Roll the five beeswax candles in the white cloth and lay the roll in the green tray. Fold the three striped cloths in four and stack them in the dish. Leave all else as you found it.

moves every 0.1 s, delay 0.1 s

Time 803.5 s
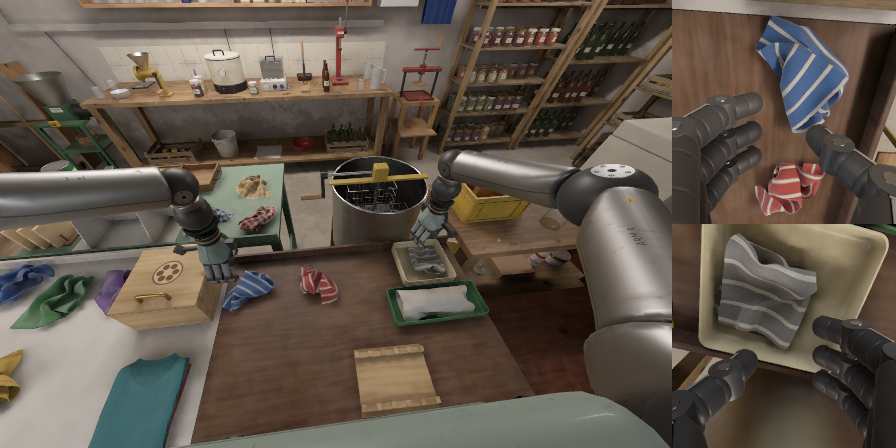C547 R579654380503600501412504452040t500471644i523529646m500528646r477529646e605553316 L420644342499600500488500599032t500526645i523476647m500476647r477476646e382538288

R482491483499483502500i500499500m500499500
R482492482498483502500
R481493482498484502500t500502500i500498500m500498500r500499500
R480494482500484503500t500506500i500495500m500495500r500495500
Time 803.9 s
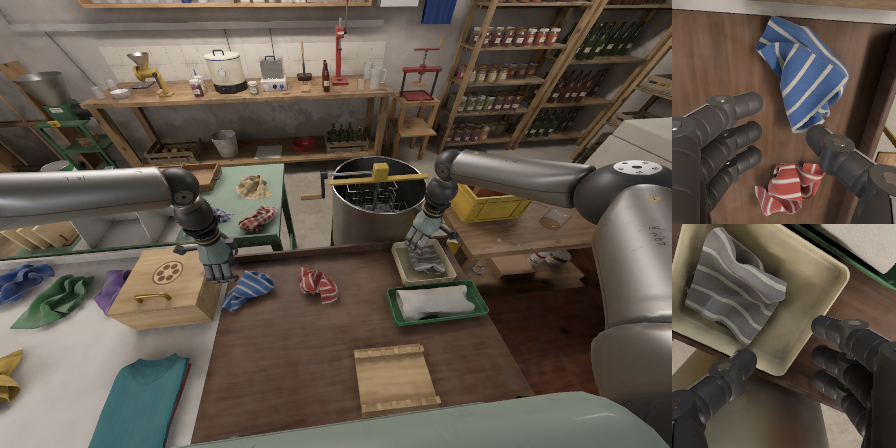C547 R571650372500600500428500431040t500471645i523528646m500528646r477528646e608551314 L420644342499600500488500599032t500526645i523476647m500476647r477476646e383538288

R479496481500483503500
R477499479500483503500i500495500m500495500
R475500479501484504500t500502499i500499500m500499500r500499500
R475501480501484505500t500506498i500497499m500497499r500498499
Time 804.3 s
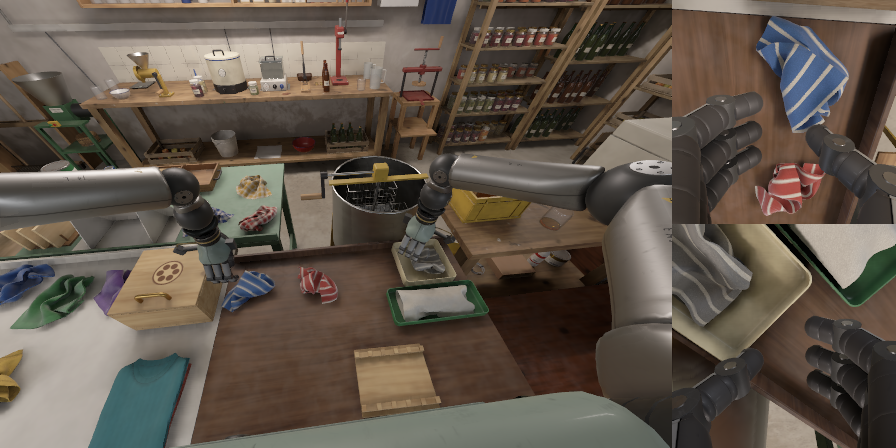C547 R561650364495600501448499415030t500476645i523523646m500523646r477524646e611550312 L421644342499600500488500599032t500526645i523476647m500476647r477476646e383538288

R475501480501484504500t500501500i500501500m500501500r500501500
R475501480501484504500i500499500m500499500r500498500
R476501480501484504500t500498501
R476501479501484505500
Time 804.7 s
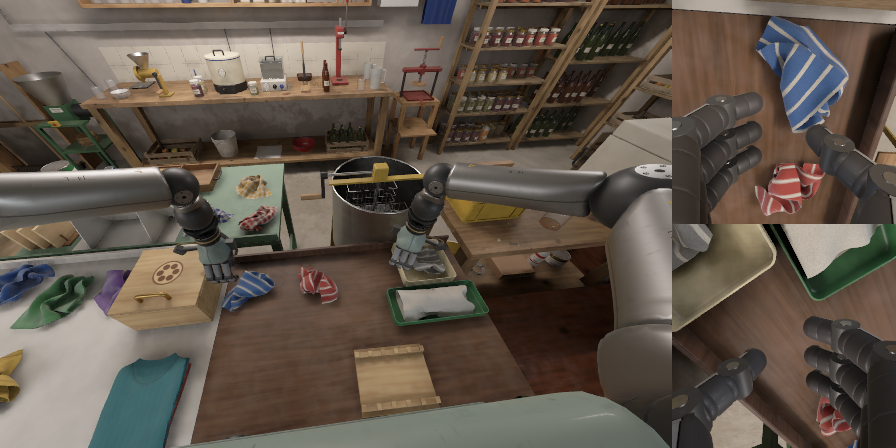C547 R550650356489599501470498404028t500477645i523522646m500522646r477523646e611551311 L421644342499600500488500599032t500526645i523476647m500476647r477476646e383538289

R475501479501483505500
R475501480501483504500
R475501481501484504500
R478500482501486504500
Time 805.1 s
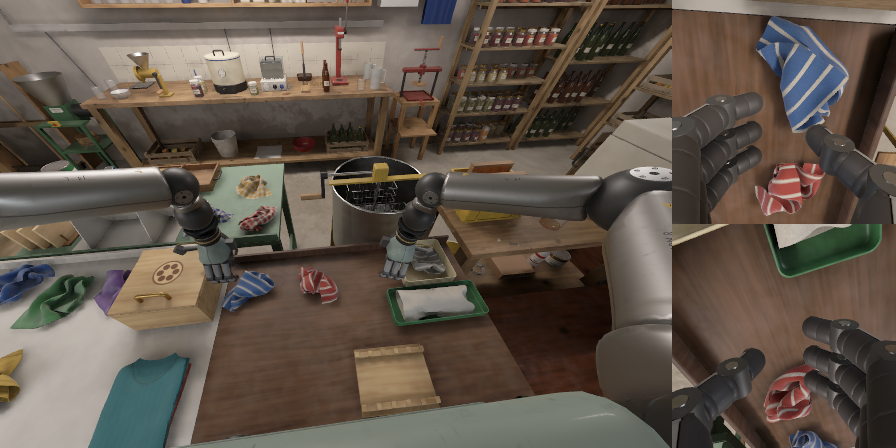C547 R539651347483599499496498400028t500477645i523522646m500522646r477522646e611553312 L421644342499600500488500599032t500526645i523476647m500476647r477476646e383538289

R481500484501487503500
R485500487501490503500e495500504
R490500491501494502500e496499503
R496499495500497501500
